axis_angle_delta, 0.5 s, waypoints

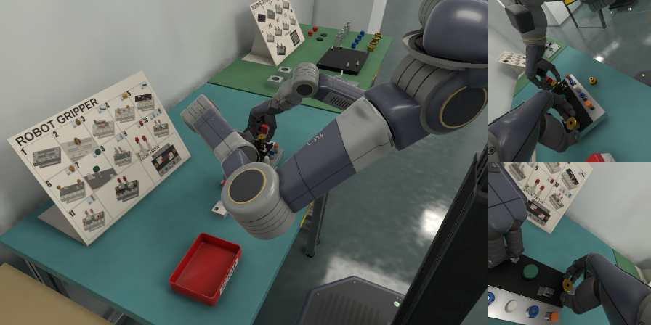R 470 -82 101, 0 1 -100, 98 -18 -1, 23, tips 14 28 124, 24 66 126, 6 66 125, -10 41 57, -22 41 51. L 473 81 102, 0 1 -100, 11 99 1, 24, tips 15 -27 124, 24 -66 125, 5 -66 125, -10 -41 59, -22 -41 53. Base. Camera 125 748 701, 35 -71 -62, -90 -44 1

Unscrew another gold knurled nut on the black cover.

right position: 0.1 0.0 0.1; rotation: -0.02 -0.02 -1.00 14.8; gripper: 0.2; thumb: 0.3 2.3 -0.8; index: -0.1 -1.1 -0.4; middle: 0.0 -0.9 -0.4; ring: 0.0 -0.1 0.5; little: 0.2 -0.2 0.5
left position: 0.0 -0.1 0.0; rotation: -0.02 0.01 -1.00 15.0; gripper: 0.3; thumb: 0.0 -1.4 -0.4; index: -0.1 0.8 -0.2; middle: 0.1 0.9 -0.3; ring: 0.0 0.1 0.4; little: 0.1 0.1 0.4
base: 0.0 0.0 0.0
